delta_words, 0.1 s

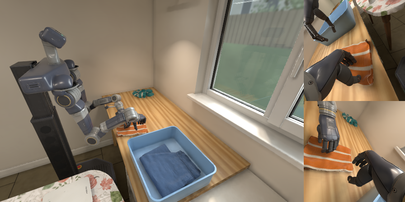R -102 635 826, 4 99 13, 27 -14 95, 45, tips 15 17 124, 21 77 126, 4 77 125, -13 78 121, -28 79 109. L -236 725 945, 1 100 -1, -62 1 78, 45, tips 15 -17 124, 21 -76 125, 4 -76 125, -13 -77 121, -28 -78 110. Base. Camera 1542, 0 46 89, 100 0 0

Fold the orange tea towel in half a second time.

R right 0 tipaway 0 open 1t499500500i500500500m500500500r500500500l500500500 L down 2 tipaway 0 open 2t499501501i500500500m500500500r500500500l500500500 B500500500
